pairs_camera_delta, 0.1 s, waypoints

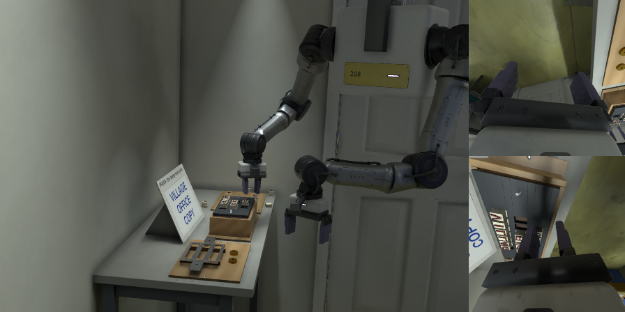R 61 124 1917, -3 98 19, 97 -1 24, 32. L 196 209 1420, -3 98 19, -79 -15 60, 94. Base. Camera 612, 3 -98 -19

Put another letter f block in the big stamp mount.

R: position x=+50 y=-22 z=+118 rotation rx=+1.8 ry=-45.0 rz=-8.9 | L: position x=+0 y=-1 z=+0 | base forward=+0 left=+0 turn_left=+0.0
